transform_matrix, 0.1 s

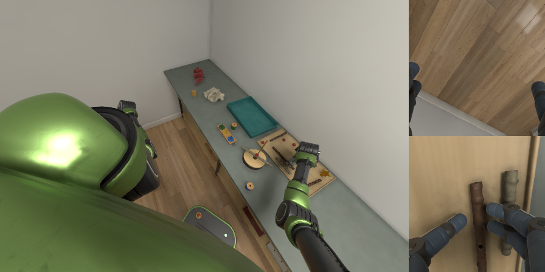R 686 -248 43, -3 2 -100, -88 47 4, 23, tips 0 -20 146, 12 19 146, -12 19 146. L 283 730 73, 0 0 -100, -100 0 0, 126, tips 0 75 145, 12 -74 147, -12 -74 147. Base. Camera 95 40 856, 48 30 -83, 53 -85 0
right matrix: -0.475 -0.879 -0.033 0.686 -0.880 0.474 0.021 -0.248 -0.003 0.039 -0.999 0.043; gripper: 0.023; thumb: 0.000 -0.020 0.146; index: 0.012 0.019 0.146; middle: -0.012 0.019 0.146
left matrix: 0.000 -1.000 -0.002 0.283 -1.000 0.000 -0.002 0.730 0.002 0.002 -1.000 0.073; gripper: 0.126; thumb: 0.000 0.075 0.145; index: 0.012 -0.074 0.147; middle: -0.012 -0.074 0.147
base: 0.000 0.000 0.000

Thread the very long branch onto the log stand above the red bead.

right matrix: -0.483 -0.875 -0.034 0.685 -0.876 0.482 0.020 -0.247 -0.001 0.039 -0.999 0.043; gripper: 0.026; thumb: 0.000 -0.022 0.146; index: 0.012 0.021 0.146; middle: -0.012 0.021 0.146
left matrix: 0.000 -1.000 -0.002 0.284 -1.000 0.000 -0.001 0.730 0.001 0.002 -1.000 0.073
